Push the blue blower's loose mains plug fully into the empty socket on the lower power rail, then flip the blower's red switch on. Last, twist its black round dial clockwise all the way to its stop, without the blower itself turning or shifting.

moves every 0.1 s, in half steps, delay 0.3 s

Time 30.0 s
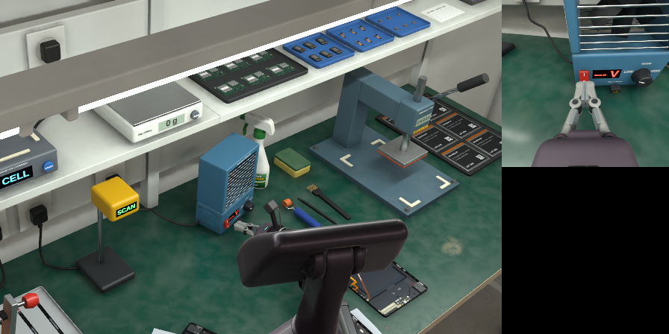C537 R516803595419521555556495583001e559793543

R545510562538504460511
R537506551533504467500
R527502535524502476500
R515500520
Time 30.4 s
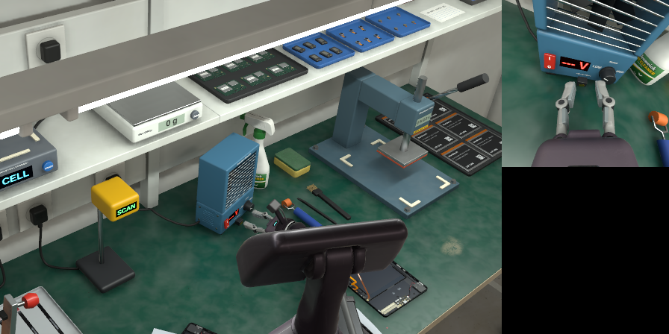C537 R526805608428526564551457575032e565793552

R504500507503500496500
hold
R499500498
hold
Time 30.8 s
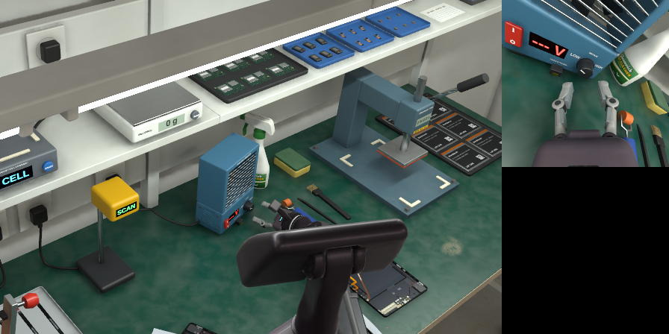C537 R530806613431526567546444569035e567793555

hold
hold
hold
hold
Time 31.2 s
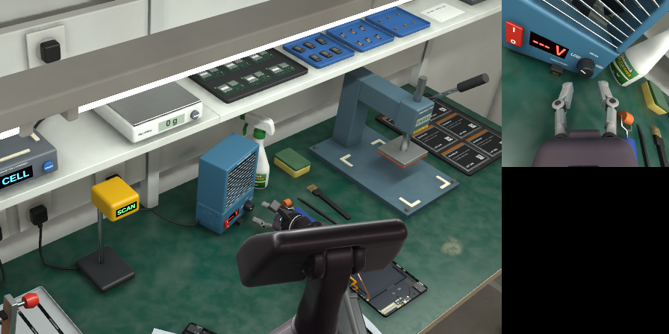C537 R529806612431527567546444569035e567793555

hold
hold
hold
hold
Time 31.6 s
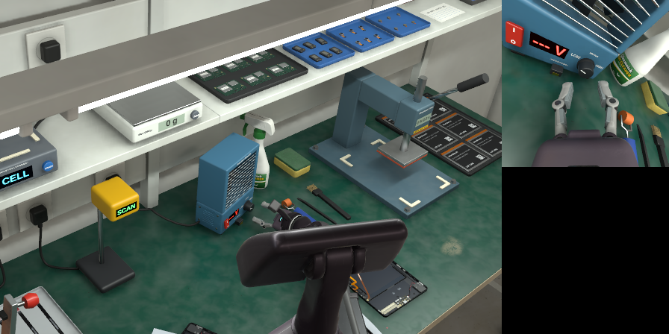C537 R529806612431527567546444569035e567793555

hold
hold
hold
hold
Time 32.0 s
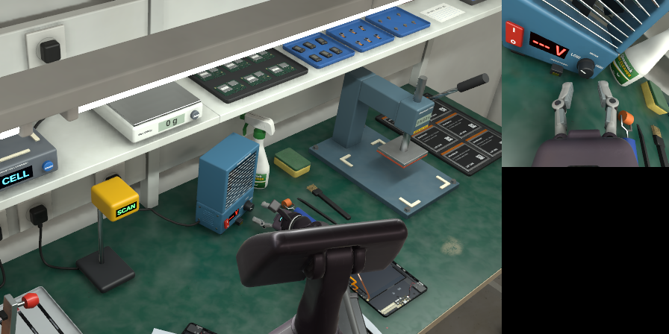C537 R529806612431527567546444569035e567793555

hold
hold
hold
hold
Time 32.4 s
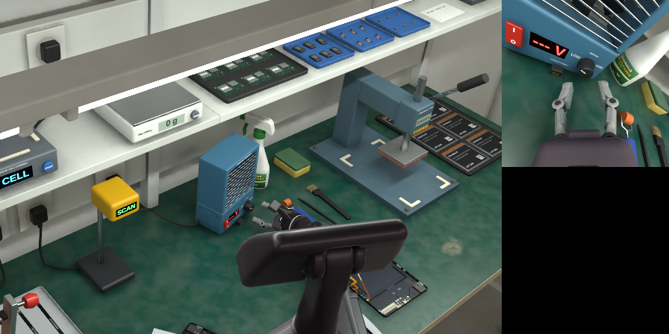C537 R529806612431527567546444569035e567793555

hold
hold
R494500505
R485500510
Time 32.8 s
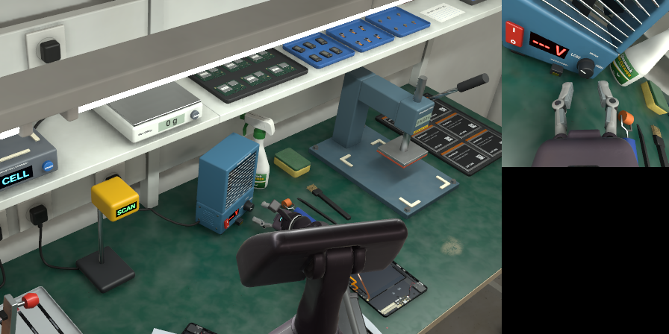C537 R529806612431527567546444569035e567793555

R477500516
R473498518
R475500517
R481500512
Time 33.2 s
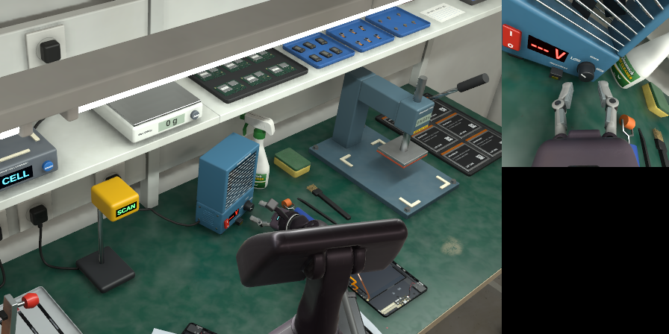C537 R527806614431527567546444569035e565793556

hold
R498500501500500500487
hold
hold
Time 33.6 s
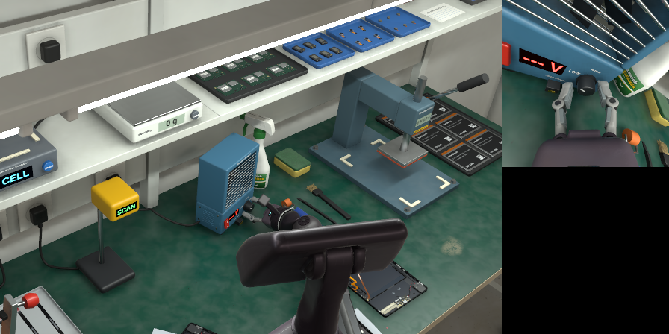C537 R522806617431527567546444569035e561793560

hold
R499500498500500500494
hold
R499500498499500503500
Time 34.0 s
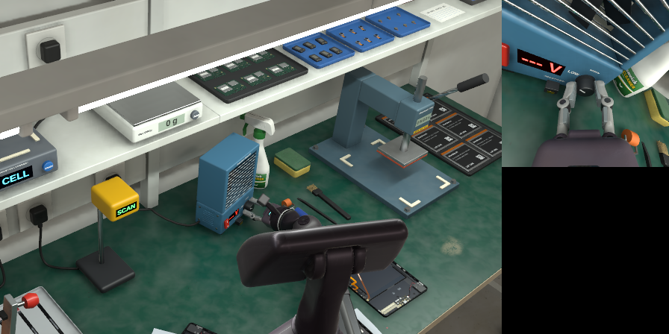C537 R523806617431527568546444569025e561793560

R499500498489498510500
R499500498479498520500
R499502498465498529500
R499502498457498535500
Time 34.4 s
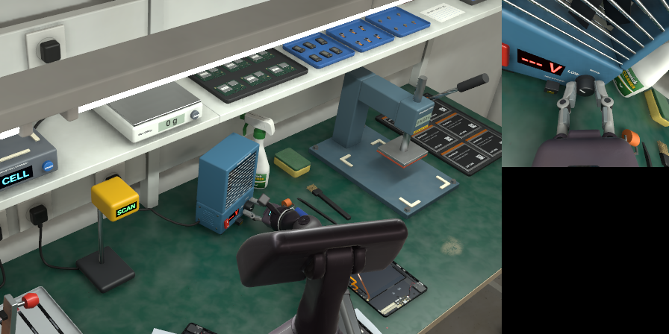C537 R523806617430526566547447571024e561793561

R499502498456498536500
R499500498453498535500
R499502498451498532500
R499500498449498533500
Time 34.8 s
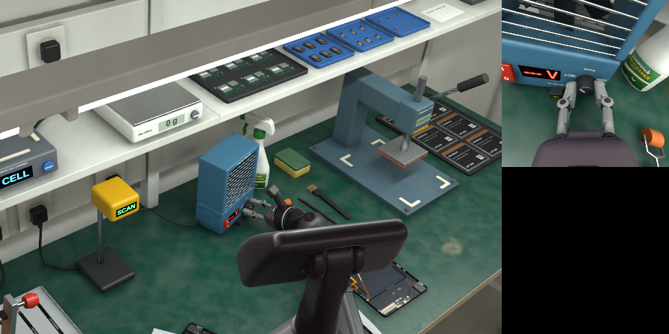C537 R523806617424526559554476580024e563793564

R499502498448498531500
R499502498449496528500
R497502499448494526500
R497502499447494525500
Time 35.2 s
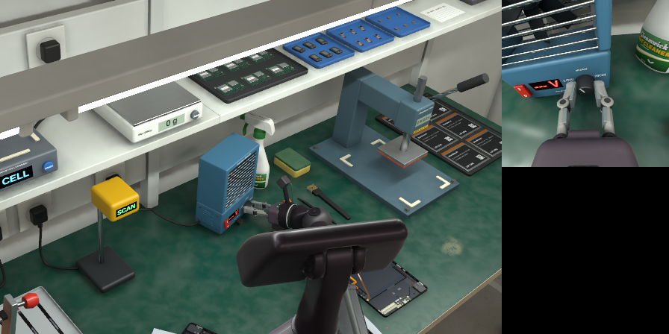C537 R523806618417526550555520581024e566793568

R497502499455492518500
R497500499466492513500
R499500498480496508500
R498500496492498502510
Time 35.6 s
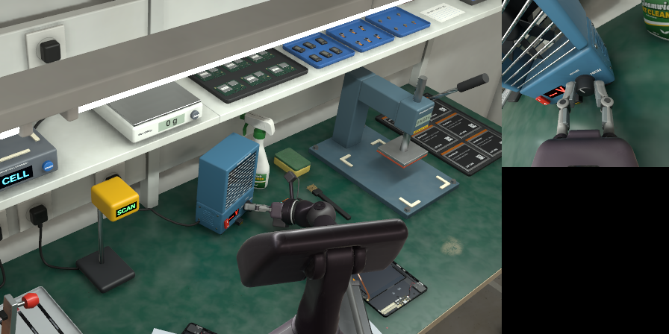C537 R523806618410527536544561566024e570793576

hold
hold
R498500501500500500500
R501500502504500498500
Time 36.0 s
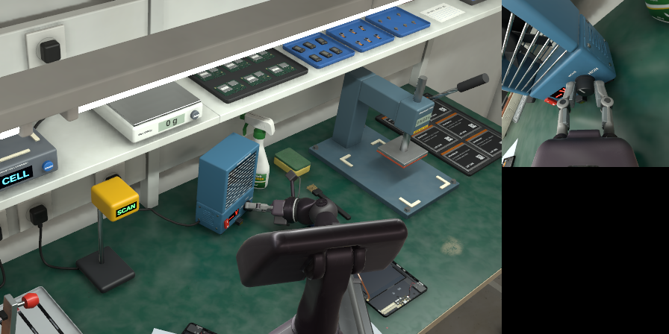C537 R523806618409526531541568561030e570793578

R500502500519504493500
R500502500539506484500
R499500498559506474500
R500500500570506466500
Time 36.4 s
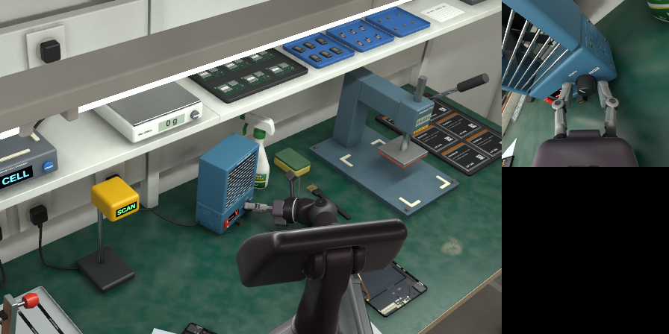C537 R523806618409527532542566563035e570793578

R499500498574504460500
R499500498574502455500
R499500498572500452500
R500500500568500449500
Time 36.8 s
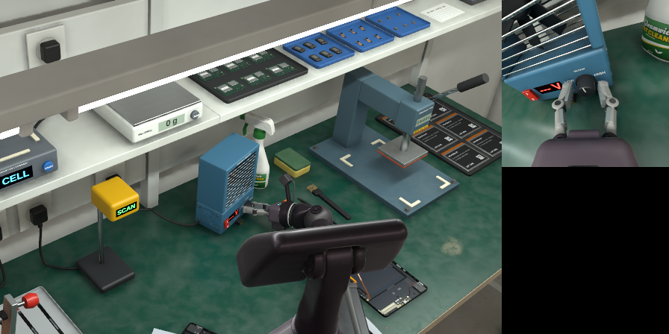C537 R523806617417527548554522581035e567793570

R500500500556502456500
R500498500543504465500
R500500500523502479500
R500500500508502494487
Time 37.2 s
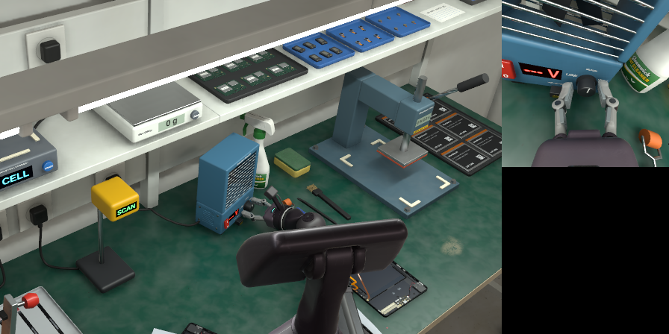C537 R522806617428527564550456575035e562793562

hold
hold
hold
R500502500496498502493
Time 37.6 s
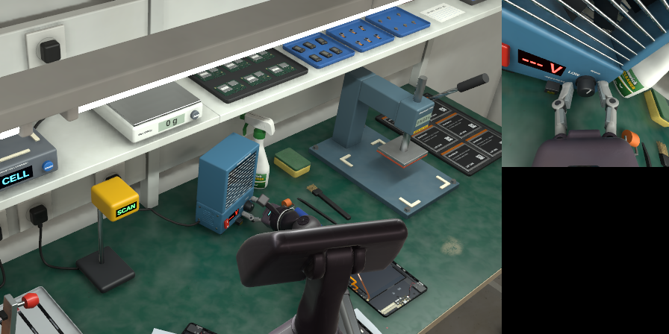C537 R522806617431526568546444569028e560793560

R500502500489498510500
R500502500479498520500
R500502500465498529500
R500502500457498535500
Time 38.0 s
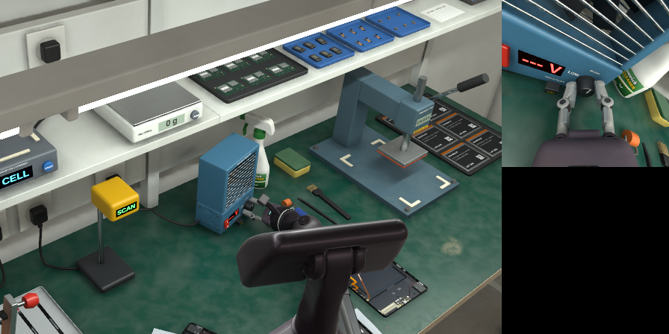C537 R523806617430526567546445570025e561793560

R500502500453498535500
R499502498451498536500
R499502498449498533500
R499502498449498533500
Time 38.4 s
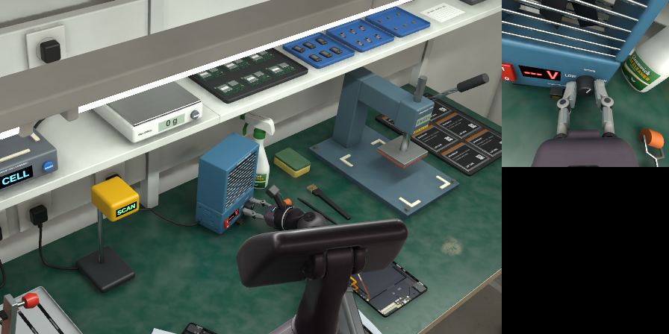C537 R523806617423526558555481581024e564793565

R499502498448498529500
R499502498447496527500
R499504498447494525500
R499502498447494525500
